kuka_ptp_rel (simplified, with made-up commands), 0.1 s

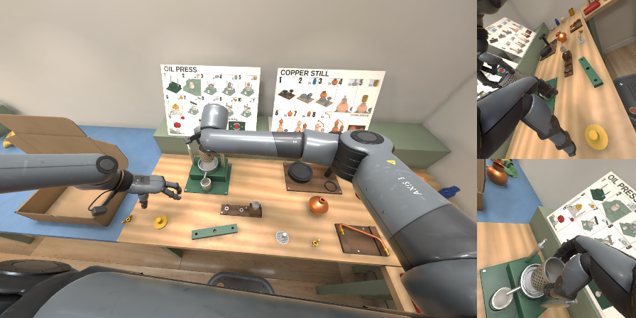R joints 79 19 -79 88 49 -59 57, 564 194 185, 0 -1 -100, 79 61 0, 52, tips 17 13 124, 27 82 125, 6 81 124, -14 43 56. L joints 13 119 -44 136 138 -22 -67, 355 313 115, 1 0 -100, -48 88 -1, 96, tips 17 13 122, 29 -103 125, 6 -107 125, -13 -40 67. Torso joints 695. Base. Camera 128 9 646, 65 7 -76, 12 -99 0

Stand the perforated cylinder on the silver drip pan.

R: PTP_REL {A1 0.33, A2 -0.76, A3 -0.92, A4 -1.48, A5 0.33, A6 1.04, A7 -0.14}
R: GRIP(37.0)
L: PTP_REL {A1 0.46, A2 0.19, A3 -2.37, A4 -0.81, A5 2.82, A6 -1.33, A7 -6.21}
